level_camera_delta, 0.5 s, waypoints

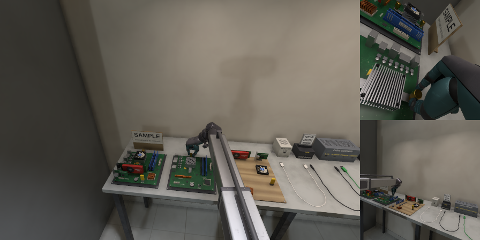R 71 736 808, -1 100 0, -92 -1 40, 0, tips 16 35 123, 17 62 122, 6 35 81, -8 30 74, -17 31 64. Base. Camera 782, 0 52 85, 100 0 0

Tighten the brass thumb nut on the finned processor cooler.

R500500500500500500501t488500499i510500500m500500499r500500500l500500500 B500500500
